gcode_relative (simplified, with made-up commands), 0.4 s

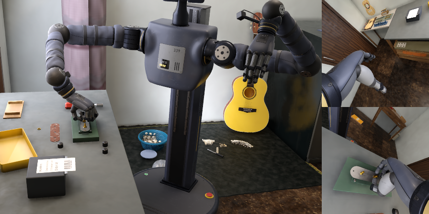R 468 -205 36, 0 0 -100, -44 90 0, 6, tips 17 32 106, 18 63 108, 7 43 74, -10 40 66, -22 39 59. L 374 410 346, 0 0 -100, -100 0 0, 96, tips 15 12 123, 21 -106 124, 4 -106 125, -13 -107 122, -28 -104 102. Camera 1607 669 740, -83 -39 -40, -45 89 6

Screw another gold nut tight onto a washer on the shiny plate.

T1 G91 G1 X-1.4 Y-0.2 Z0.0 A-0.1 B-0.3 C47.4 S6.6
T2 G91 G1 X0.0 Y-0.1 Z0.0
